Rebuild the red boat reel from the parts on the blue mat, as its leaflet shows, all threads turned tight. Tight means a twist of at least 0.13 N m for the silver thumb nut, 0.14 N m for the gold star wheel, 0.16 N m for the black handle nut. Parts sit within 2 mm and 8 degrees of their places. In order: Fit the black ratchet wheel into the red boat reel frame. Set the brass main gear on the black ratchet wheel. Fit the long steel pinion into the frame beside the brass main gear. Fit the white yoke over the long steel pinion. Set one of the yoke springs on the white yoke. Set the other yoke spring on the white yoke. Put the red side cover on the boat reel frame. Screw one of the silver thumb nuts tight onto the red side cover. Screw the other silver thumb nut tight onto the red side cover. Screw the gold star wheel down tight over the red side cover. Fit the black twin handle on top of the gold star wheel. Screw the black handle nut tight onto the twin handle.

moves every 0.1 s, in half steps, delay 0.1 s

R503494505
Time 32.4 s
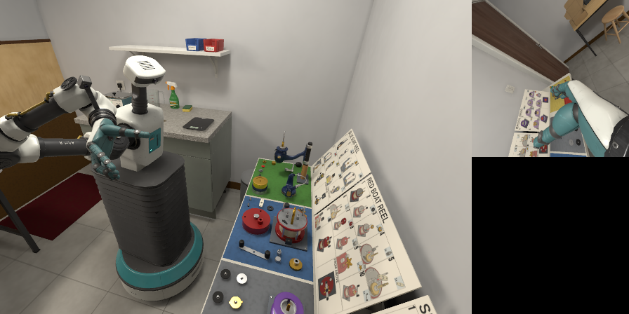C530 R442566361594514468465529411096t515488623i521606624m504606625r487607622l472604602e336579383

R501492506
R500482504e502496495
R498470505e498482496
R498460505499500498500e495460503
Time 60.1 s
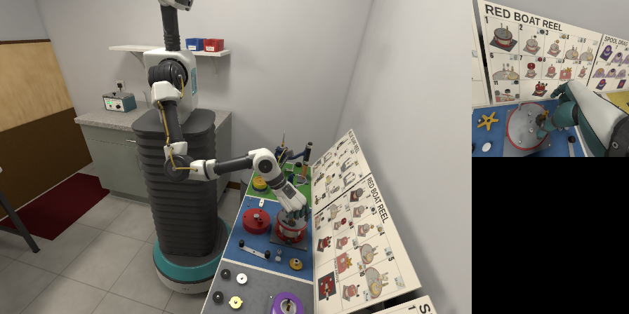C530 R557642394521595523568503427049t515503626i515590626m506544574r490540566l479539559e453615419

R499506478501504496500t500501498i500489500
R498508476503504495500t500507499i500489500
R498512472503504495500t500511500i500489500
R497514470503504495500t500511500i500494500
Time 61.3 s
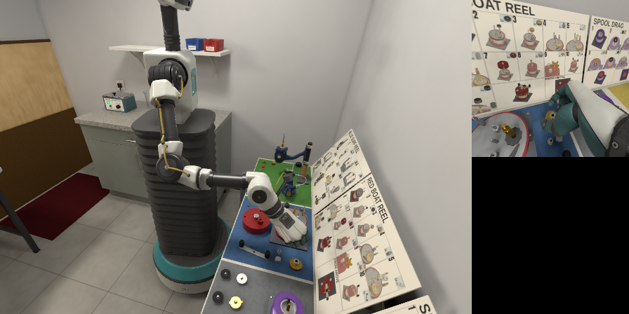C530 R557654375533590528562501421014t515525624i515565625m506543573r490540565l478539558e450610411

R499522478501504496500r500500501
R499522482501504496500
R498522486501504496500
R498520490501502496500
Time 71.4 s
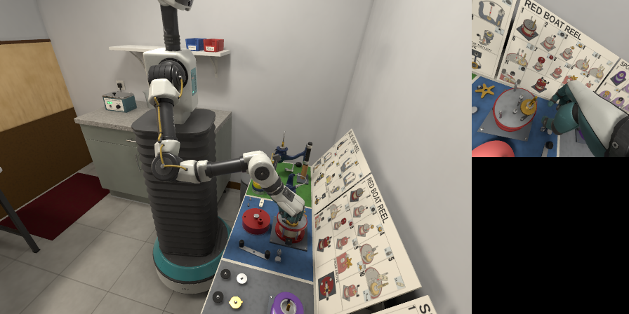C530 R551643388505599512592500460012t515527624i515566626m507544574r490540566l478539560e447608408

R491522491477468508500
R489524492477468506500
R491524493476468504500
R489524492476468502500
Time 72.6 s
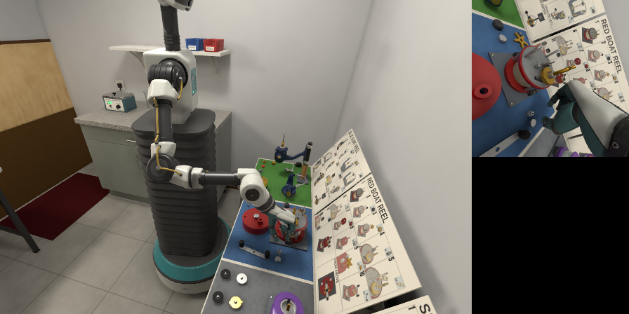C530 R545660380509594466596500527012t515527624i515566626m507544574r490540566l478539560e442611410

R492528501480470491500
R494518501487482494500
hold
hold
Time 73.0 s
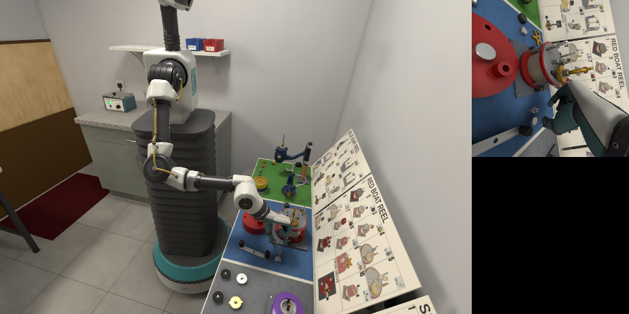C530 R544664379520588458590500543012t515527624i515566626m507544574r490540566l478539560e438611411

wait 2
R502508502500498500500
R502522502
R501530504
R500530502
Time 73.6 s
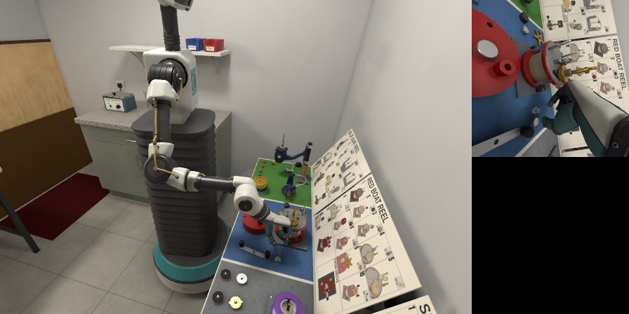C530 R545667380521588458590500543012t515527624i515566626m507544574r490540566l478539560e439612412

R500524502
R500518502
R500510502
hold
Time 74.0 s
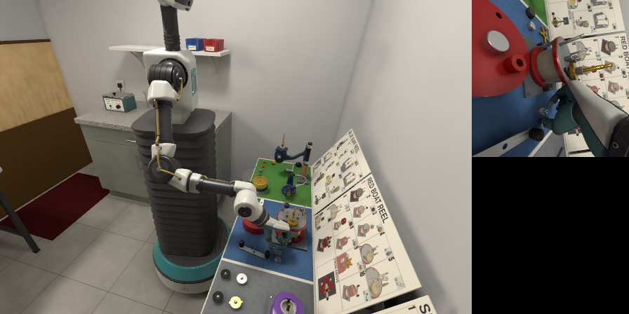C530 R545673380521588458590500543012t515527624i515566626m507544574r490540566l478539560e441614415

hold
hold
R498496502t501505500i501494500
hold
Ri501493500
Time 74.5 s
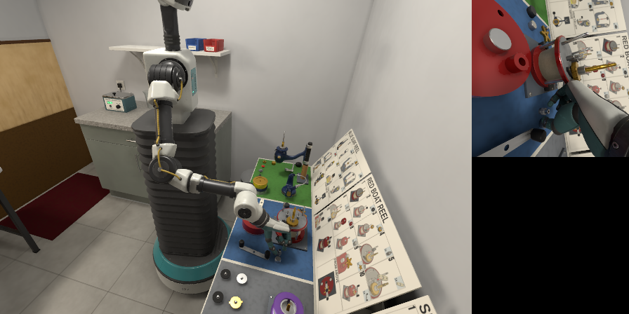C530 R545673380521588458590500543011t515528624i515565626m507544574r490540566l478539560e441614415

Rt500504500i501493500
Rt500504500i501494500
Ri501493499
Rt500500499i500497499
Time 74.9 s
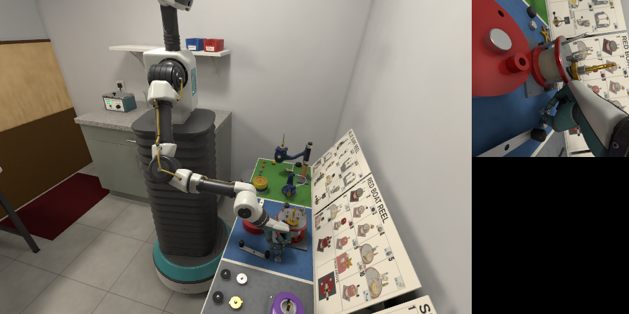C530 R545673380521588458590500543002t515534624i516557626m507544574r490540566l478539560e441614415

Rt500504499i500494498m500500499r500500499l500500499
R500490502t500505498m500500497r500500497l501500497
R500478502t501506499
R497462507500498500500m500500497r500500497
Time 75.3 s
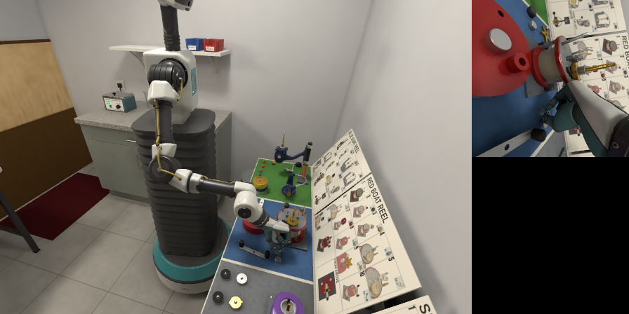C530 R545673380521588458590500543001t515534624i516555626m507544573r490540565l478539559e441614415

R488448514500496500500m500500497r500501497l500501498
R472438527500492500500t500504499m500500497
R454436542500492500500
R448436553500490502500
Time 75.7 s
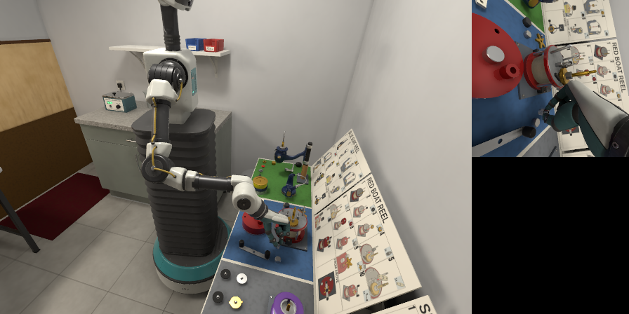C530 R542664382522588458589500546000t515534624i516555626m507544569r490541561l479540556e435611410

R455438558500490502500
R480442554500490500500
R513448546500490500500
R546454537500492500500
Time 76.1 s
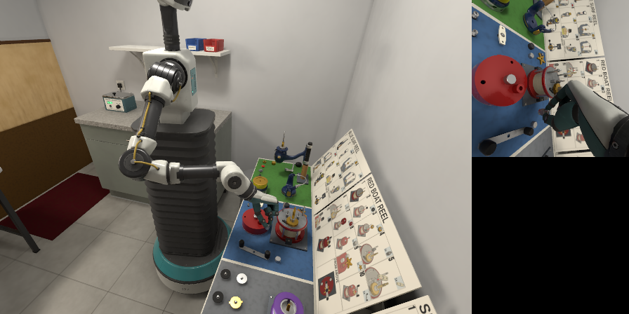C530 R534652393524588460585500552000t515534624i516555626m507544568r490541561l479540555e424601402

R572458531500492500500
R581464528500492502500
R579468526500492502500
R567480526500494500500
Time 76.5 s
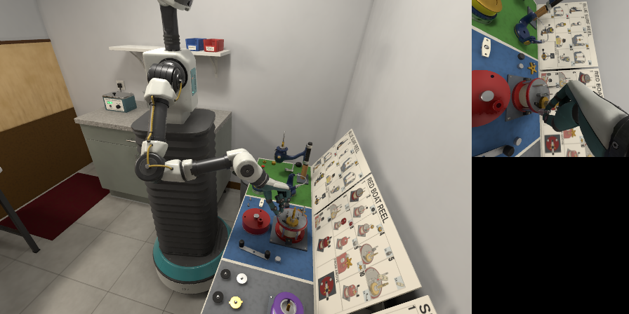C530 R546643399526588461582500557000t515534624i516555626m507544568r490541561l479540555e436610409

R553490526500496500500
R536502523500496500500
R519512515500496500500
R505516507
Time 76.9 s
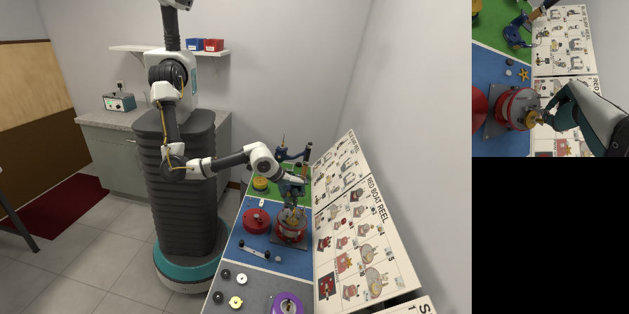C530 R558642404527589463580501560000t515534624i516555626m507544568r490541561l479540555e451615419

R501508504500498498500
hold
hold
hold
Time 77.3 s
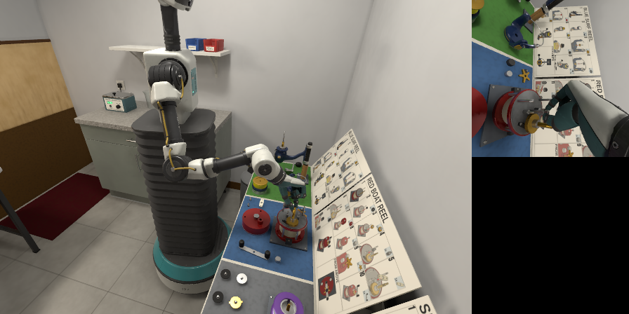C530 R559644405528588463579500561000t515534624i516555626m507544568r490541561l479540555e451616421

R500496502503500495500
R500498502505500493500
R498506502
R498518502502500498500
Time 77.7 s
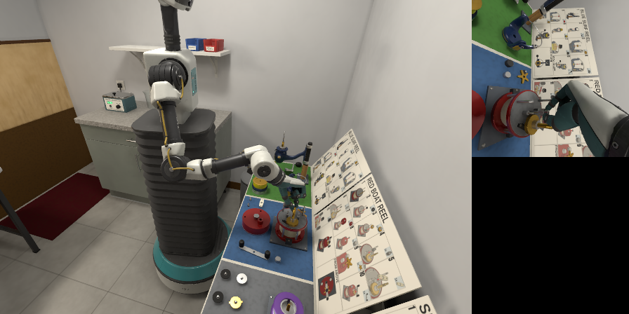C530 R559644405531588465579497561000t515534624i516555626m507544568r490541561l479540555e450616420

R498526502
R500528502
R500522502
R500516502
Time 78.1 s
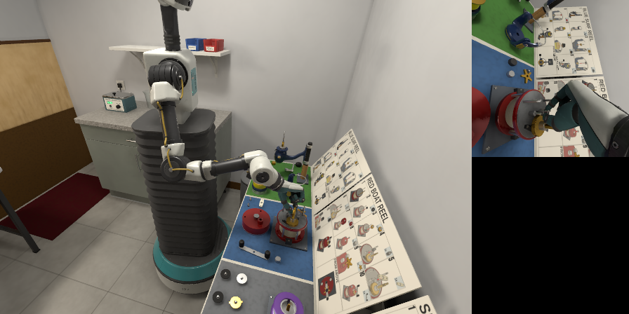C530 R559650405531588465579496561000t515534624i516555626m507544568r490541561l479540555e449617421

R498506502
R498502502
hold
hold
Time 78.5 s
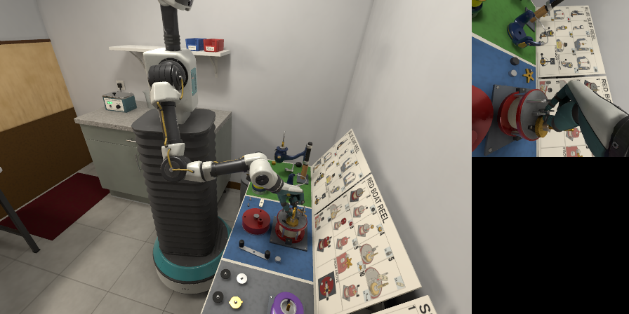C530 R559652405532588465579496561000t515534624i516555626m507544568r490541561l479540555e449617422

Rt501502499i500498499
Rt501500500i500499500
Rt500498500i500502500
Rt500496500i499504500
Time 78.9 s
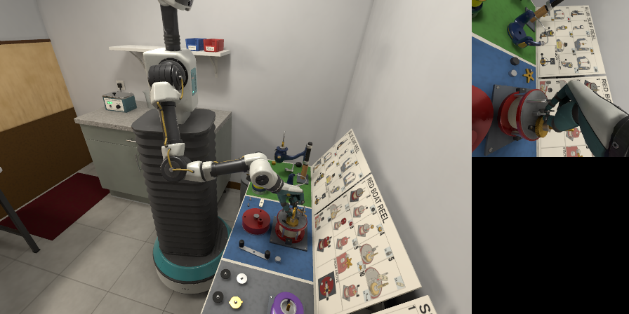C530 R559652405531588465579496561001t514534624i516556626m507544568r490541561l479540555e449617422

hold
hold
Rt501498500i500501500
hold
R500488502t501498501
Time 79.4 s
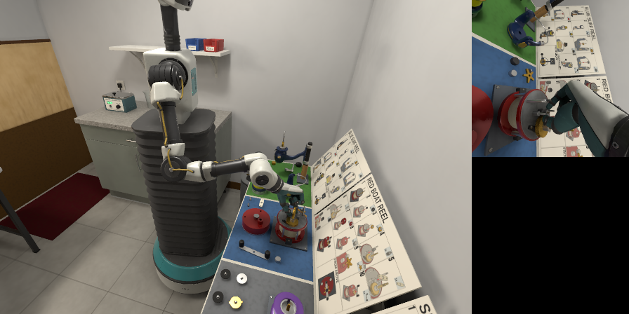C530 R559652405531588465579496561006t514530624i516559626m507544568r490541561l479540555e449617422

R500474502
R500460502t500501501i499503500m500500502r500500501l500500501
R499452504500498500500t500503500m500499503r500500502l500500502
R499460504t500504500i500502500m500499503l500499503
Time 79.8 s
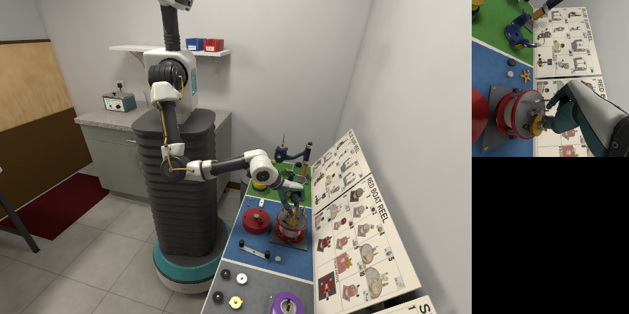C530 R559647405531588465579496561007t515529625i516560626m507544569r490541561l478540556e449617421

R498476502m500499503r500500502
Rm500500502r500500502l500500502
Rm500500502r500500502
Rm499501502r500500502
hold
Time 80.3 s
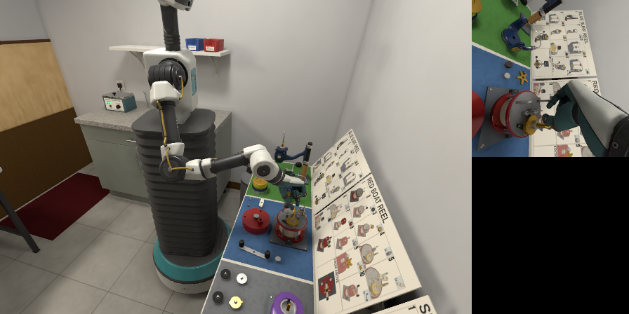C530 R559643405532588466578496562004t515533625i516561626m507543573r490541565l478539559e449615418

Rr500499501
Rt500499500i500502500m500500501
Rt500489502i500513502m500501511r500500503l501499501
Rt500474502i499528502m499509532r499501525l502496513
Rt500463500i503536500m498538547r496526551l499509538
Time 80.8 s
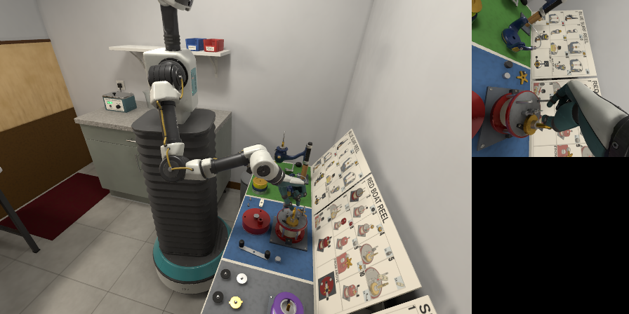C530 R559643405532588466578496562014t515527626i516568627m506543581r490540568l479539560e449615418

Rt500465496i505530497m498559538r496552552l494540547
Ri505518496m499553518r498560530l491562531
Rm500527503r500544506l494552508
Rm500510499l499527495
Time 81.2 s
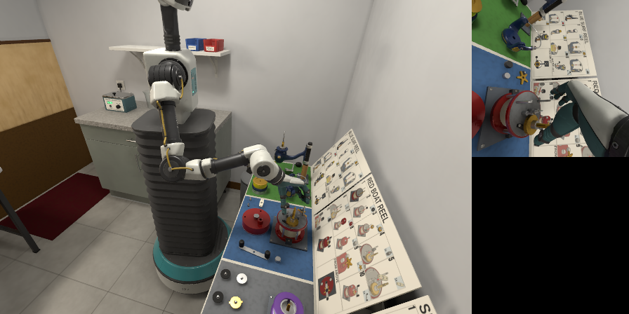C530 R559643405532588466578496562096t515490623i520602625m504601626r487593624l472585610e449615419

Rm500504500r501509499l500512494
hold
Rr500502500
hold
R499496504500498500500t500512502i501496500m500493500r500493500l500493503
R492494513503494504500t500517502i501491500m500488500r500488500l500489505
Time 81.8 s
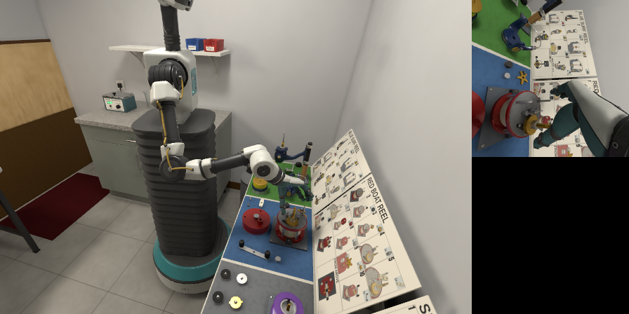C530 R559643405532588466578496562096t515488623i520602625m504607626r487607622l472601604e449615419

R484494527505490505500t500516501m500489500l500489504
R474500543507486507500t500511500i500495499m500489500r500489500
R466510554508480511500t500503500i500493499m500489500r500490500
R458520565510474515500t500503500i500497500m500495500r500496500
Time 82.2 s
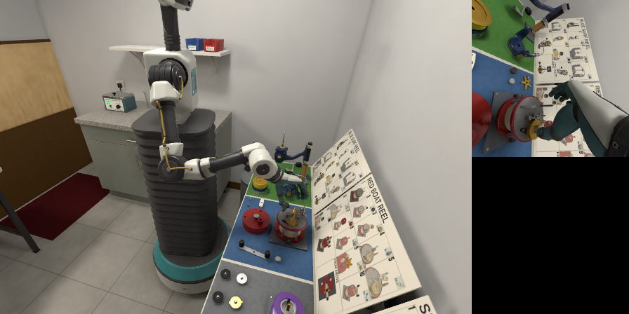C530 R556643410531590470575496567073t515505625i521592626m504594626r488594622l473588609e448615418

R455528574512472514500i500497500m500496500r500496500
R452536579513470516500t500501500i500501500m500499500
R452542579511470518500t500504500i500498500m500498500
R455544574509470519500t500501500i500497500
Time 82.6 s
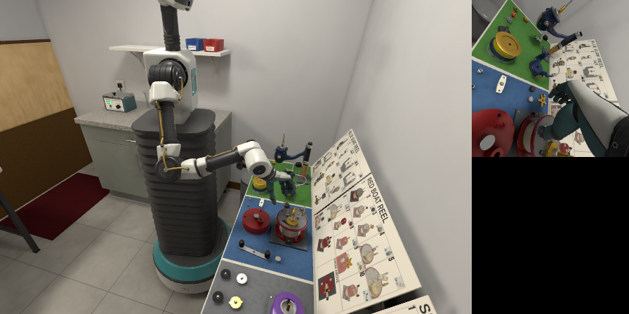C530 R547649424526595483561498580065t515508625i521588626m504587626r488587622l472588609e444617420

R459548571509470519500t500503500i500499500
R465548562507472517500t500499500i500502500
R471546549506476515500i500499500
R483540533504482514500t500498500
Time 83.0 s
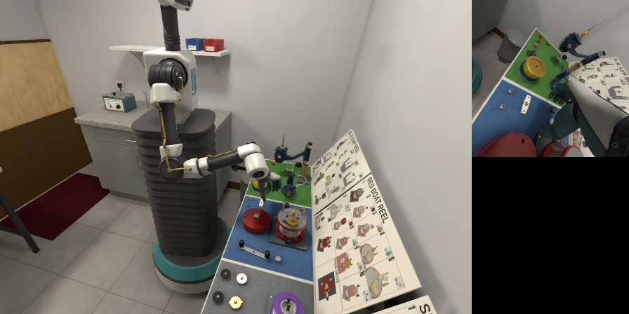C530 R537661440515599494541500591062t515510625i521587626m504586626r488587622l472588609e446623432

R491534520504488510500
R495520509501492506500
R496506503
R500498502500500500500
